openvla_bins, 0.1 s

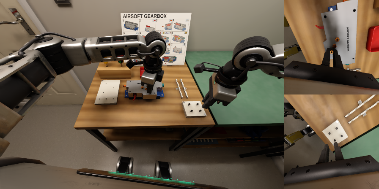R 252 34 400, 0 61 79, 37 -73 57, 18. L 38 -24 476, 0 61 79, 36 -74 57, 11. Base. Head 6 52. Camera 438, 0 -62 -79

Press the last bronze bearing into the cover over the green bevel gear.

128 128 128 128 128 128 41 128 129 129 128 128 128 0 128 128 128 128 128
